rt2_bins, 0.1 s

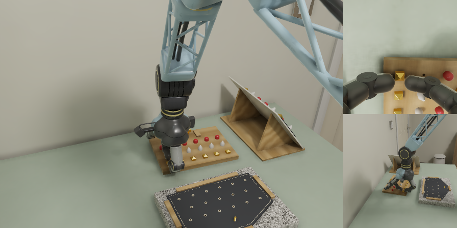R 825 -149 25, 10 -2 -99, 95 -29 11, 13, tips 0 -20 158, 30 120 162, 0 17 160, -30 120 162. Camera 204 274 640, 71 -49 -52, -57 -82 0

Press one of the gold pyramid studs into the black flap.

0 128 128 127 128 128 128 233 128 128 128 128 128 128 128 128 128 128 128 128
